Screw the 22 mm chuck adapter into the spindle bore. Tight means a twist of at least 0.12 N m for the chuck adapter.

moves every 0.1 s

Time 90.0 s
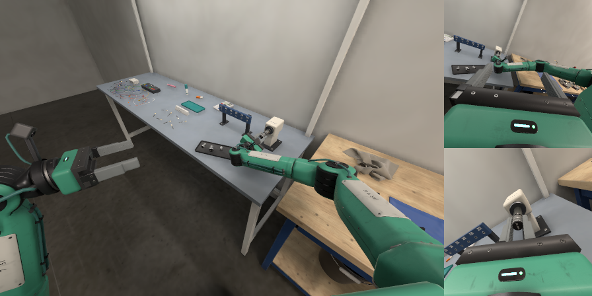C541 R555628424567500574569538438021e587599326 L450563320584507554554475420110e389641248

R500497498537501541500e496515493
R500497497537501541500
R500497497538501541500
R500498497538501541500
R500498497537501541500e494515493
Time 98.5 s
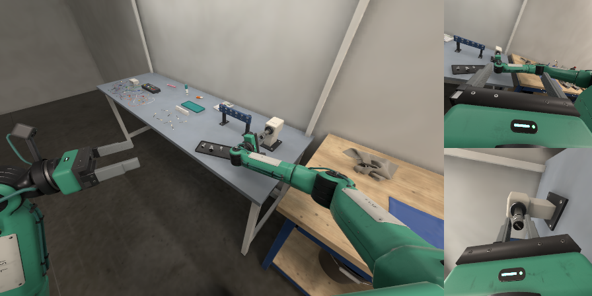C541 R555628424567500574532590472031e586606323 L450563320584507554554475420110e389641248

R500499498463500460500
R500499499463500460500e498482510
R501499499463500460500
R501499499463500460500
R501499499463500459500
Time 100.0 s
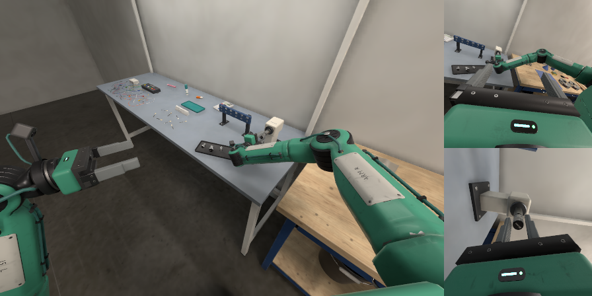C541 R555628424566500575470408526031e580576335 L450563320584507554554475420110e389641248

R501499499488501487500
R501499499497500497500
R501499499500500500480
hold
hold
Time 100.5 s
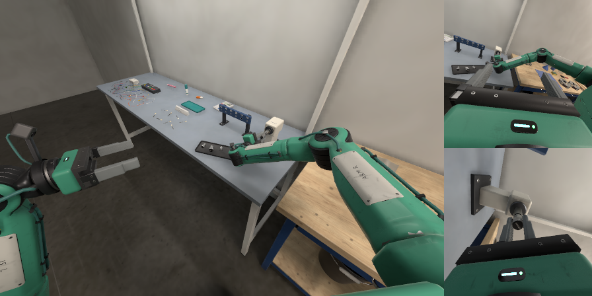C541 R555628425567500575465412531021e579574335 L450563320584507554554475420110e389641248

hold
hold
R500500498510500511500
R500500498525500528500
R500499498534500538500
R500499498537500540500
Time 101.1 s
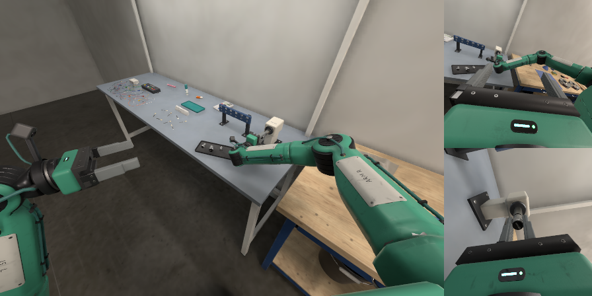C541 R555628424566500575506400494021e582579334 L450563320584507554554475420110e389641248

R500499498538500541500
R500499498537500541500
R500498498538500541500e503518494
R500498498538500541500
R500498498538500541500
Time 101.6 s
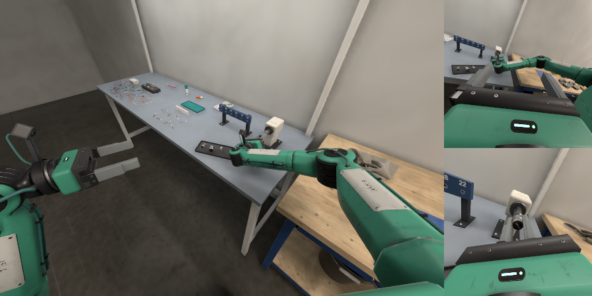C541 R555628424566500575567457440021e586589330 L450563320584507554554475420110e389641247

R500498498538501541500
R500497498538501541500
R500497498537501541500
R500497498538501541500e498516493
R500497498538501541500
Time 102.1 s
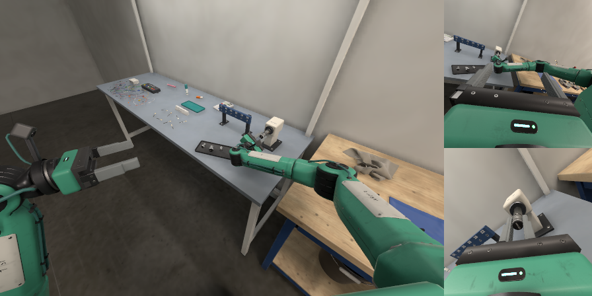C541 R555628424567500574562556445021e587599326 L450563320584507554554475420110e389640248

R500497498538501541500
R500497498538501541500
R500498497538501542500e495515493
R501498497537501541500
R500498497537501541500
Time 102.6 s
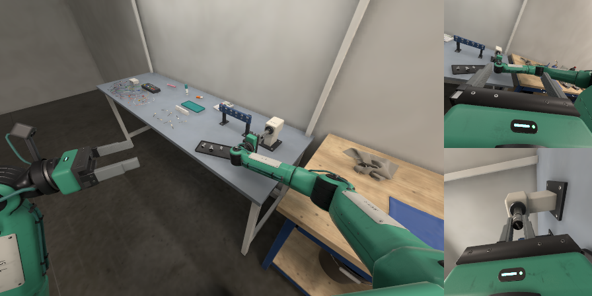C541 R555628425567500575495600505021e586608321 L450563320584507554554475420110e389640248

R500498498537501542500
R500498498538501542500
R500498498537501542500e492514492
R500499498527500530500
R500499498512500514500
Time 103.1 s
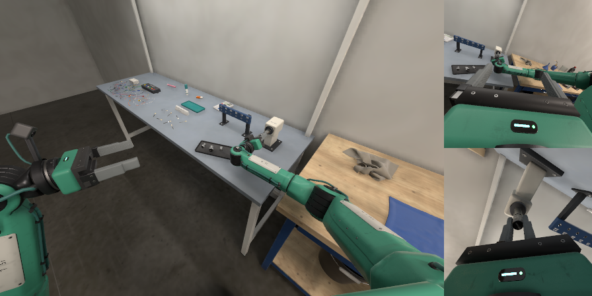C541 R555628425567500575439558554021e583616317 L450563320584507554554475420110e389641248

hold
hold
R500499498500500500510
hold
hold
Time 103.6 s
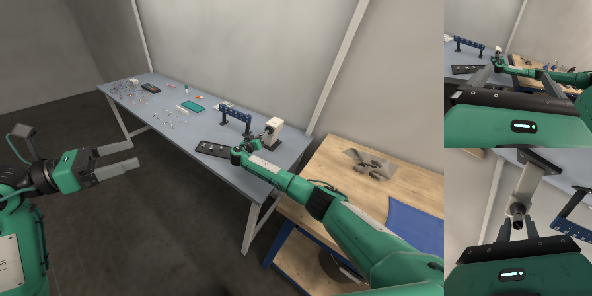C541 R555628424567500575438556555031e583616317 L450563320584507554554475420110e389641248

hold
R501499499496500497500
R501499499483500482500
R501498499470500466500
R501498499464500460500e503483511
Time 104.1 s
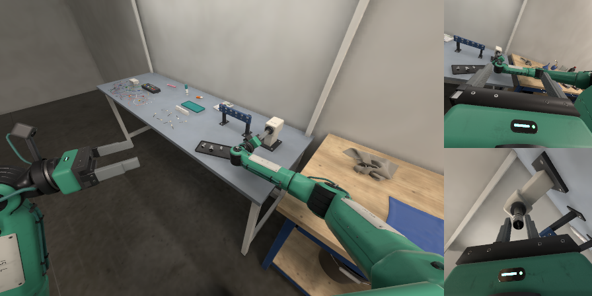C541 R555628424567500574464588532031e584614318 L450563320584507554554475420110e389641248

R500499499463500460500
R501499499463500460500
R501499499463500460500
R501499499463500459500e500482510
R501499499463500459500
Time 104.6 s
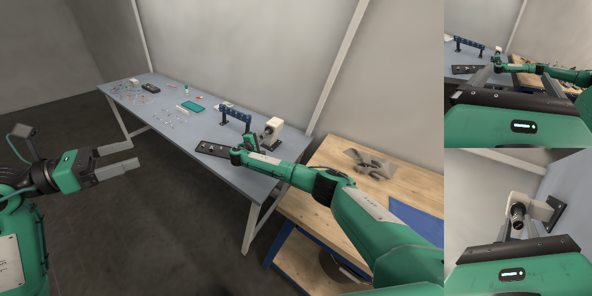C541 R555628424567500574539586466031e586605323 L450563320584507554554475420110e389641248

R501499499463500460500
R501499499463500460500
R501498499463500460500
R500499498463500459500e497481509
R500499499463500459500
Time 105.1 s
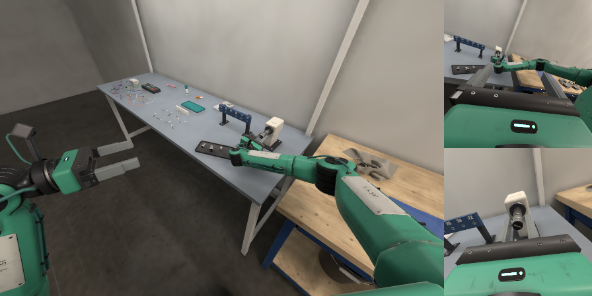C541 R555628424567499574574498433031e586595328 L450563320584507554554475420110e389641248

R500499499463500460500
R501499499463500460500
R501499499463500460500
R500499499463500460500
R500499499463500460500e490480508
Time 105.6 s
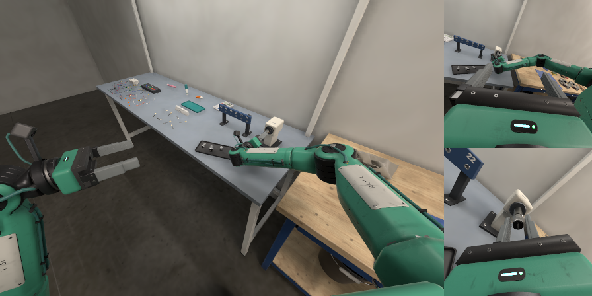C541 R555628424566499575536413467031e584586332 L450563320584507554554475420110e389641248

R501499499463500460500
R501498499462500460500
R500499498462500460500
R501499498467500464500
R501499499480500479500
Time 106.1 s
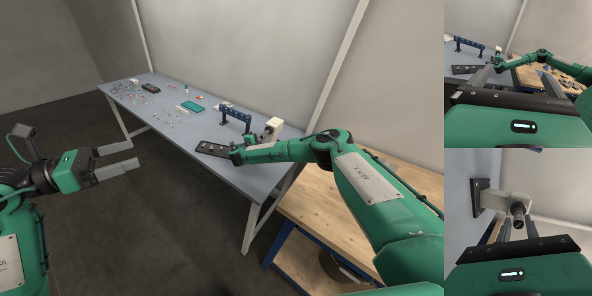C541 R555628424566499575466410529031e580575335 L450563320584507554554475420110e389641248

hold
R500499498499500500500
R501499498500500500480
R501499499
hold
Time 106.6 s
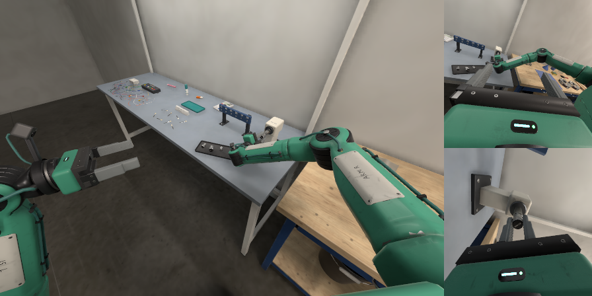C541 R555628424566500575465412531021e580574335 L450563320584507554554475420110e389641248

hold
R501500499504500504500
R500500499517500519500
R500500499531500534500
R500499499537500540500
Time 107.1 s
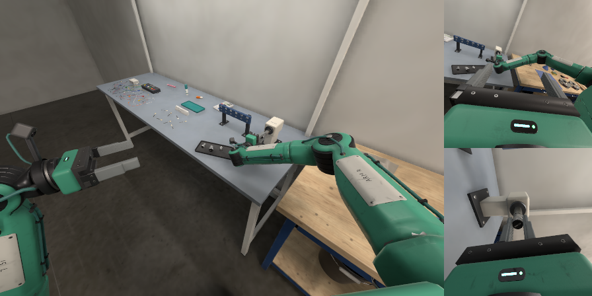C541 R555628424566500575498400501021e581578334 L450563320584507554554475420110e389641248

R500499499537501541500
R500499499537501541500e503518495
R500498499537500541500
R500498499538500541500
R500498499537501540500
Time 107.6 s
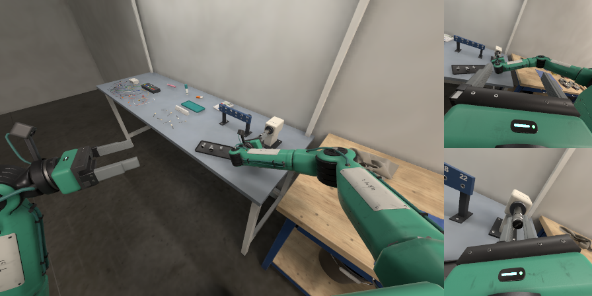C541 R555628424566500575564448443021e585588331 L450563320584507554554475420110e389640248

R500497499537501540500
R500497499538501541500
R500497499538501541500e497516494
R501497499537501541500
R501497498537501540500
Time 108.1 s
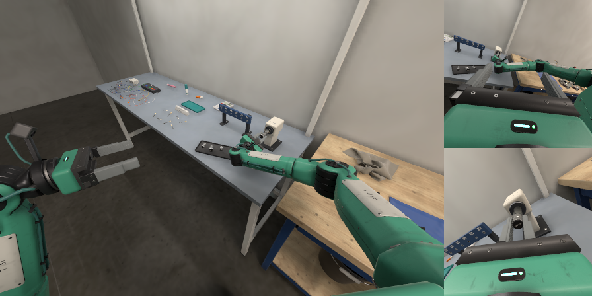C541 R555628424567500575569539438021e587598326 L450563320584507554554475420110e389640248

R501497498537501541500
R501497498537501541500
R501497498537501540500e495515493
R501497498537501540500
R501498498537501541500
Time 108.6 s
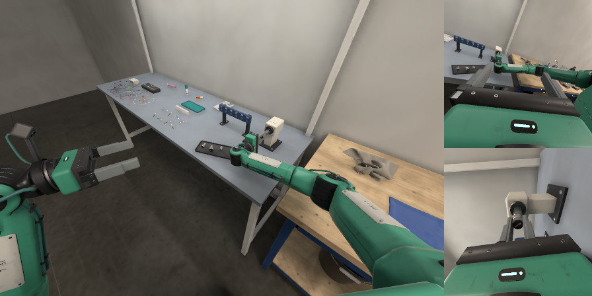C541 R555628424567500575502600498021e586607321 L450563320584507554554475420110e389640248

R501498498537501541500
R501498498537501541500e493513493
R501498498537501541500
R501499498534501537500
R501499498520500523500
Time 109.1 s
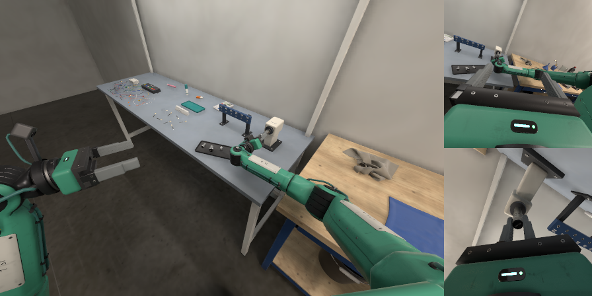C541 R555628425567500575440559554021e583616317 L450563320584507554554475420110e389641248

hold
hold
R501499498500500500510
hold
R500500499499500500500
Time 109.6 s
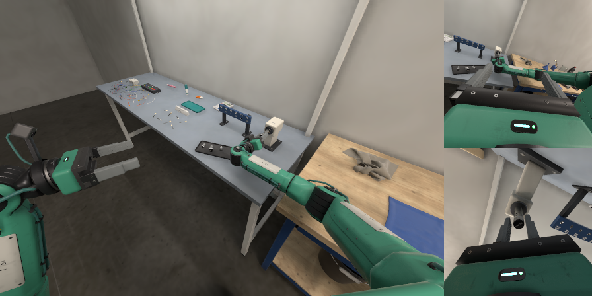C541 R555628424567500574438556555031e583616317 L450563320584507554554475420110e389641248

R500501499489500489500
R500500499475500472500e502488508
R501499499466500462500
R501498499463500460500
R501499499463500460500
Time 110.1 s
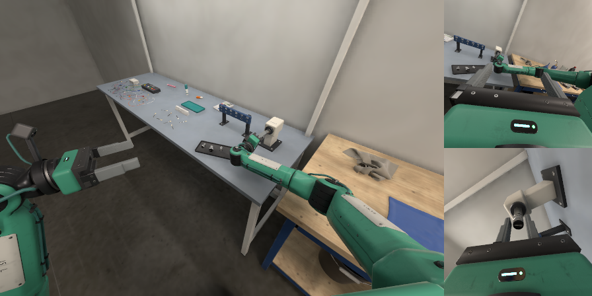C541 R555628424567500574486598513031e585611320 L450563320584507554554475420110e389641248

R501499499463500459500
R501499499463500459500e501482511
R500499499463500460500
R500499499463500460500
R500499498463500460500
